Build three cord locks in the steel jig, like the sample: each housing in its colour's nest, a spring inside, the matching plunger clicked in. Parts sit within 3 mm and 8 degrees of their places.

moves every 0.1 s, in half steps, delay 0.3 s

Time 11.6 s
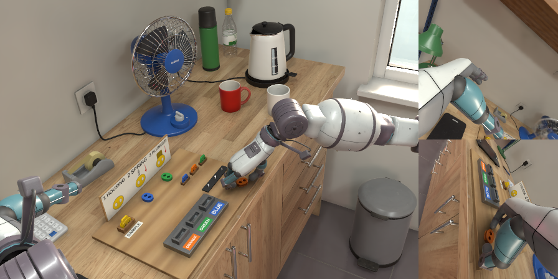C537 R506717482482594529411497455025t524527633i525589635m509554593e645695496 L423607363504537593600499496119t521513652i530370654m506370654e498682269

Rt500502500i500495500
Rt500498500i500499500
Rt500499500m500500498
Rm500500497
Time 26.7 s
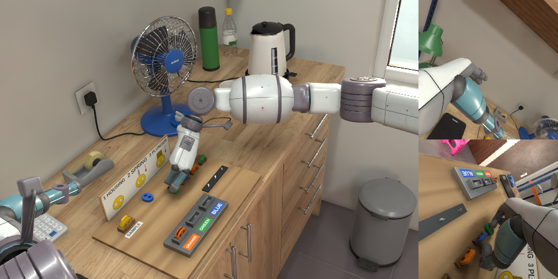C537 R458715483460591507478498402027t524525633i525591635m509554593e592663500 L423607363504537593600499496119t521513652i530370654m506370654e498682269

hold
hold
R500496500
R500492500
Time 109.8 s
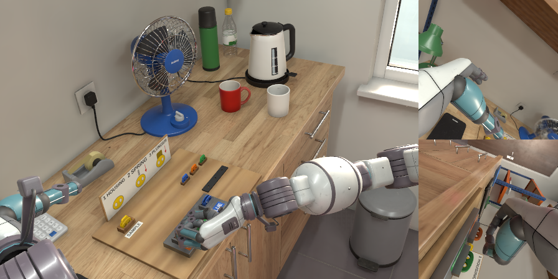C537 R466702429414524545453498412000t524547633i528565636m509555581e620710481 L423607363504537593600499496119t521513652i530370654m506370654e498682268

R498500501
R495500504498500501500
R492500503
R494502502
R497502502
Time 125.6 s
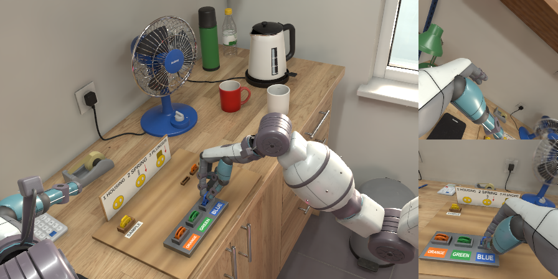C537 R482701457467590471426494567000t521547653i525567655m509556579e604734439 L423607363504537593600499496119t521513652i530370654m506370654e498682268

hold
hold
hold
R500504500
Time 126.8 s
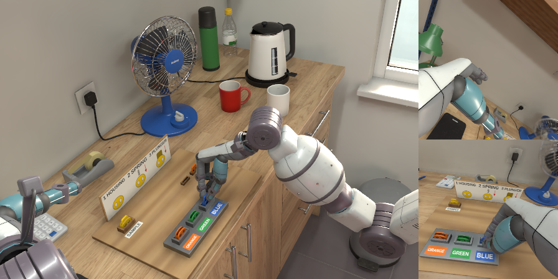C537 R482702458474591468425502566000t521546653i525568655m509556579e599731442 L423607363504537593600499496119t521513652i530370654m506370654e498682268

Rt500497500i499503499
Rt500495500i499508499m500499503
Rt500495500i499507500m500497505
Rt500497500m500499509
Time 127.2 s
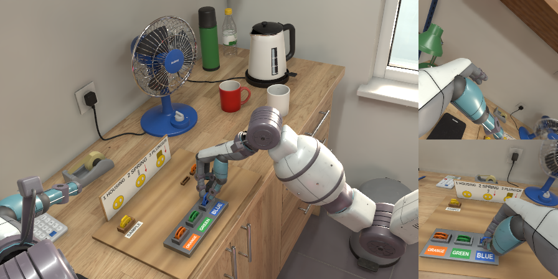C537 R482702458474591468425502567000t521544653i525569655m509556579e599731442 L423607363504537593600499496119t521513652i530370654m506370654e498682268

Rm500500505
R498496501m500500504
R498490501m500500503
R498486501
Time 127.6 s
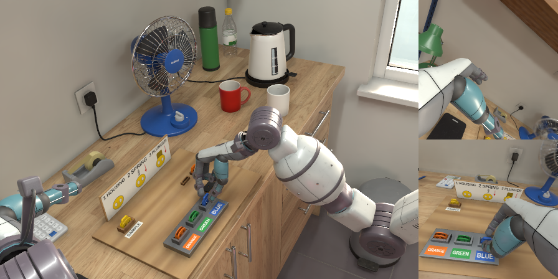C537 R482702458474591468425502567005t521540653i524576655m509553586e599731442 L423607363504537593600499496119t521513652i530370654m506370654e498682268

R500488500m500500503
R500488500t500502500i500498500m500501504
R500490500t500504500i500496500
Ri500496500
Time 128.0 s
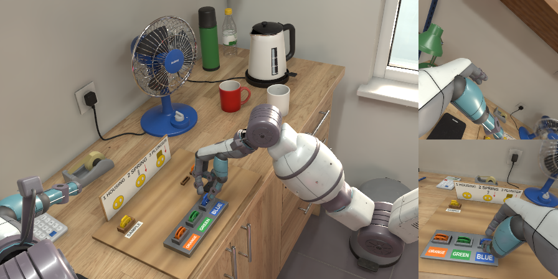C537 R482700458474591468425502566005t521540653i524576655m509554589e598730442 L423607363504537593600499496119t521513652i530370654m506370654e498682268

Rt500503500i500495500
R500502500t500503500i500495500
R500504500t500503500i501495500
Rt500503500i501495500
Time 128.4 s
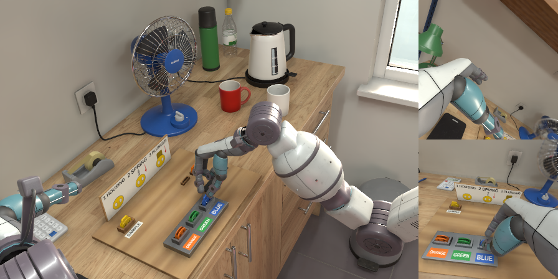C537 R482699458474591468425502567000t521543653i524573655m509555593e597729443 L423607363504537593600499496119t521513652i530370654m506370654e498682268

Rt500503500i501496500
Rt500503500i500497500
Rt500503501
Rt500504500
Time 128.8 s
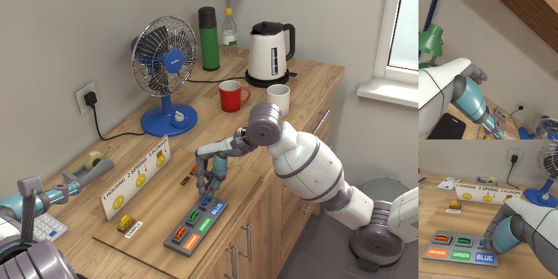C537 R482699458474591468425502567000t521546653i525567655m509555593e597730442 L423607363504537593600499496119t521513652i530370654m506370654e498682268

Rt500503499i501495499
R500508500t500506498i501493498m500500496
R500514500t500503499i500496499m500499496
R502516499t500504499i500496499m500499496
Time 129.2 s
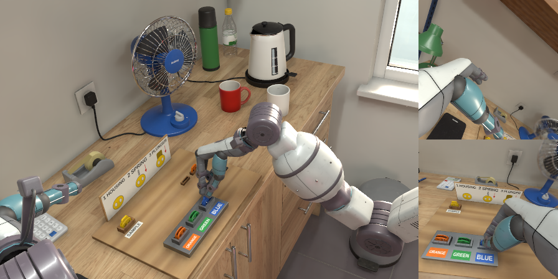C537 R482699458474591468425502567000t521549654i525566655m509555593e597730442 L423607363504537593600499496119t521513652i530370654m506370654e498682268

R502514499t500506498i501493497m500500498
R500516500502500499500
R500518500i501493498
hold
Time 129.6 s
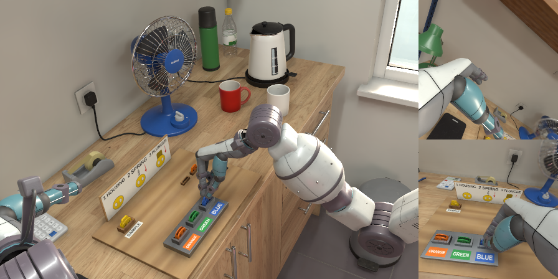C537 R482701458473591468425502567000t521550653i525563655m509554589e598730442 L423607362504537593600499496119t521513652i530370654m506370654e498682268

hold
hold
hold
R498498501
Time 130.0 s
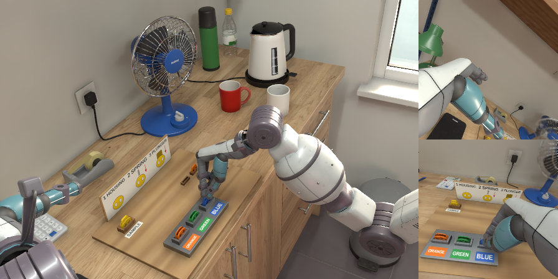C537 R482701458473591469425501567000t522549653i525563655m509554588e599730442 L423607362504537593600499496119t521513652i530370654m506370654e498682268

R498492501m500500501
R497482500t500502499i500498499m500500502
R500474500t501496500i499507500m500500503
R499470508t501491500i499512500m500500504
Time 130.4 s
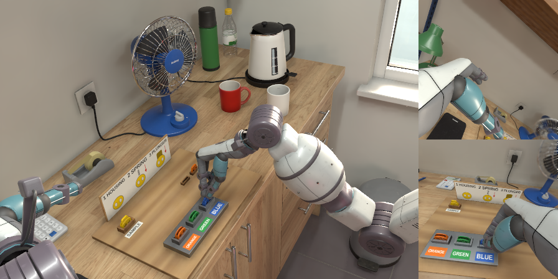C537 R482700458474591469425501567000t521549653i525563655m509554588e599730442 L423608362504537593600499496119t521513652i530370654m506370654e498682268

R500480520i499512500
R499488538
R497492555
R498496572
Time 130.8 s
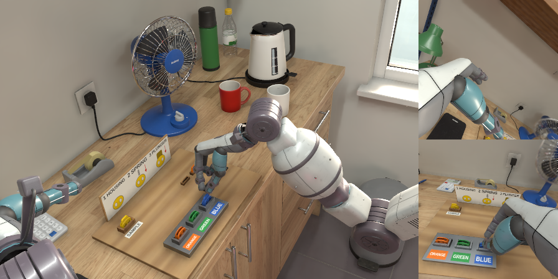C537 R482696459474591469425502567000t521544653i524571655m509554592e596728444 L423607363504537593600499496119t521513652i530370654m506370654e498682269

R498504582
R497508595499502498500
R495510602
R495514605
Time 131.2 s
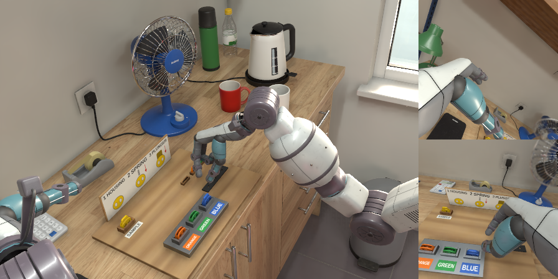C537 R481694471474591469425502566005t521540653i524577655m509554593e595725449 L423607363504537593600499496119t521513652i530370654m506370654e498682268

R496520604
R497522595
R499522584
R498524567
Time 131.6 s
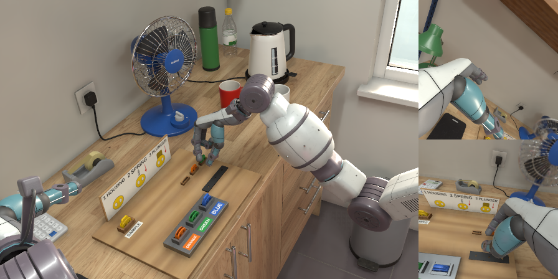C537 R481697491475591468426503567005t521540653i524577655m509554593e595721457 L423607363504537593600499496119t521513652i530370654m506370654e498682268

R499526551
R499526531
R501526514
R501516504
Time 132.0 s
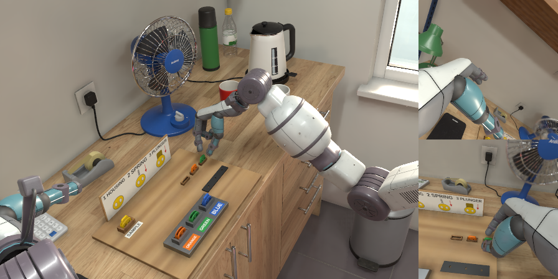C537 R480701507475591468426503567005t521540653i524577655m509554593e597717463 L423607363504537593600499496119t521513652i530370654m506370654e498682268

hold
hold
hold
hold
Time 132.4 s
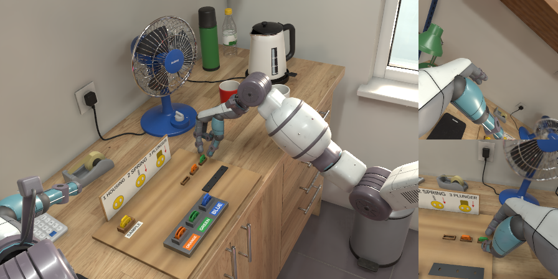C537 R480705510475591468426503567005t521540653i524577655m509554593e598718464 L423607363504537593600499496119t521513652i530370654m506370654e498682268

R493504498
R489508496
R485510494
R488510494500502500500
R492512496
R496512498
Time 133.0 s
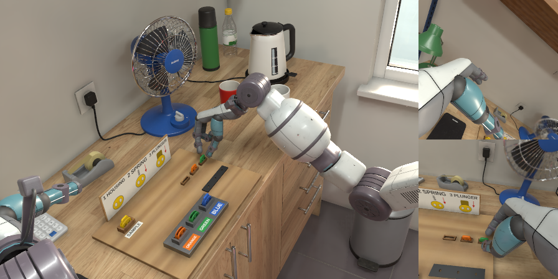C537 R479706510475591468426503567005t521540653i524577655m509554593e598718463 L423607363504537593600499496119t521513652i530370654m506370654e498682268

R500512500
R500510500
R501508502
hold
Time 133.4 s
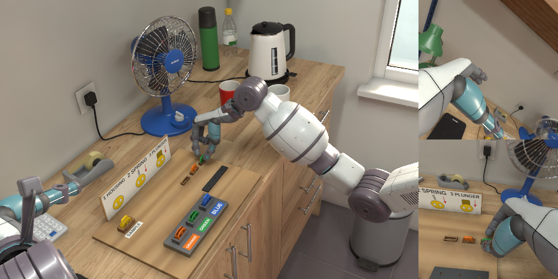C537 R477708509474591468426503568005t521540653i524577655m509554593e597718462 L423607363504537593600499496119t521513652i530370654m506370654e498682268

R500500500
Rt500501500i500499500
Rt500505500i500496500
hold
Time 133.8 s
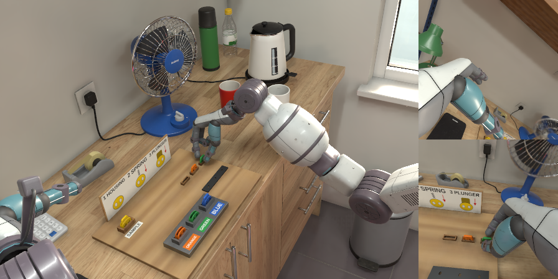C537 R478710509474591468426503568005t521540653i524577655m509554593e598719462 L423607363504537593600499496119t521513652i530370654m506370654e498682268

Rt500504500i500495500
Rt500504500i501495500
Ri501495500
Rt500504500i501495500
Rt500499500i500498500
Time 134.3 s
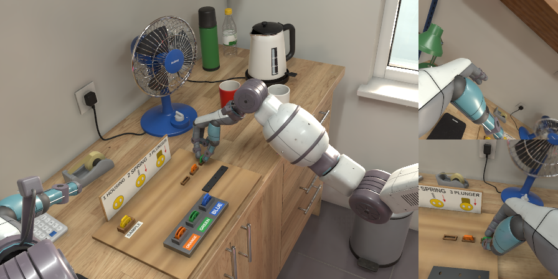C537 R478710509474591469426503568000t522545653i524571655m509554593e598719462 L423607363504537593600499496119t521513652i530370654m506370654e498682268

Rt500503499i500497499m500500499
Rt501507497i501494497m500499496
hold
Rt500507498i501494498m500500496
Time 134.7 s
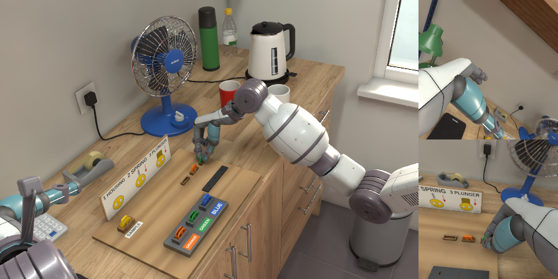C537 R478709509474591469426503568000t522546653i525569655m509554593e598719462 L423607363504537593600499496119t521513652i530370654m506370654e498682268

Rm500500496
Ri501493498m500500496
Rm500500496
hold
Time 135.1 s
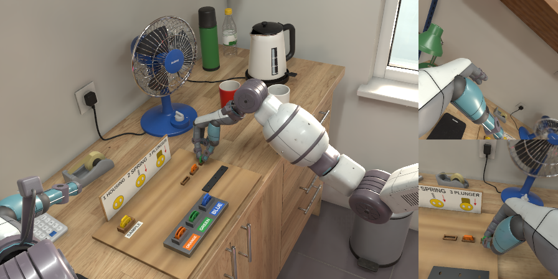C537 R478710509474591469426503568000t522548652i525568655m509554588e598719462 L423607363504537593600499496119t521513652i530370654m506370654e498682268

R500494500t501506498m500500496
R500480500
R499468488501500502500m500500496
R500462467504500505500
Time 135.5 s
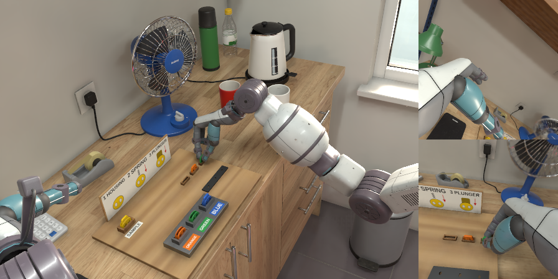C537 R478710509474591469426503568000t521548653i525568655m509554584e598719462 L423607363504537593600499496119t521513652i530370654m506370654e498682268

R499466440503498508500m500501498
R499468420504498509500
R498472406504500509500
R498474396506500511500
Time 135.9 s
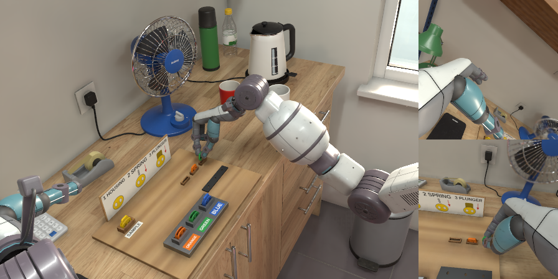C537 R477703505472591470426500568000t522548653i525568655m509554580e597718462 L423607363504537593600499496119t521513652i530370654m506370654e498682268

R497478391506500511500
R496480387507498512500
R498484388506498511500
R498486386506498511500
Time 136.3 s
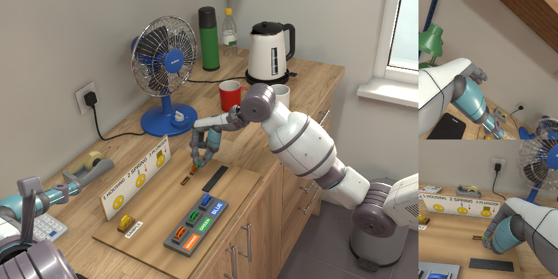C537 R477698486466590473427492567000t522548653i525568655m509555579e598724454 L423607363504537593600499496119t521513652i530370654m506370654e498682268

R497490391506500511500e519520473
R498494398506500511500e525516483
R499502413504498509500e520516480
R498506426503498508500e516516478
